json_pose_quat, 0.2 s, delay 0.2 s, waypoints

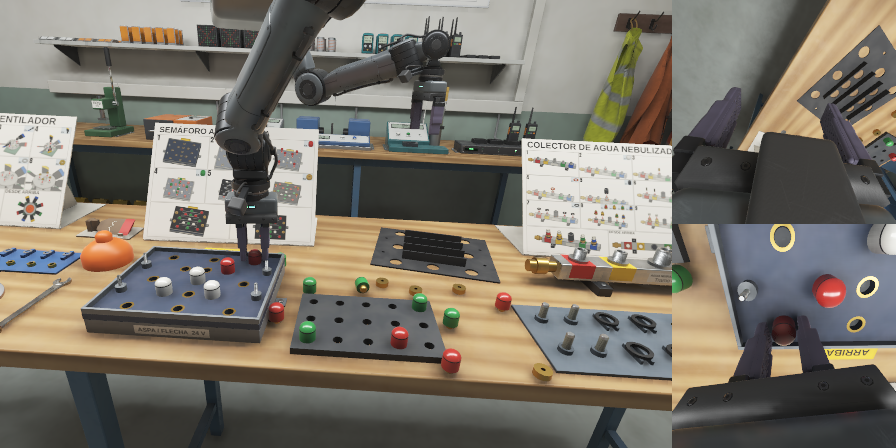R -47 -305 59, 0 0 -100, -98 18 0, 31. L 461 -51 271, 0 0 -100, 0 -100 0, 94. Base. Camera -104 -979 399, 30 88 -38, 95 -30 4
{"right": {"position": [-0.047, -0.305, 0.059], "rotation": [0.002, -0.640, 0.768, 0.002], "gripper": 0.031}, "left": {"position": [0.461, -0.051, 0.271], "rotation": [0.000, 1.000, 0.000, 0.000], "gripper": 0.094}, "base": [0.000, 0.000, 0.000]}

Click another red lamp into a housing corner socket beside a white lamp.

{"right": {"position": [-0.031, -0.320, 0.099], "rotation": [0.002, -0.644, 0.765, 0.001]}, "left": {"position": [0.461, -0.050, 0.271]}}
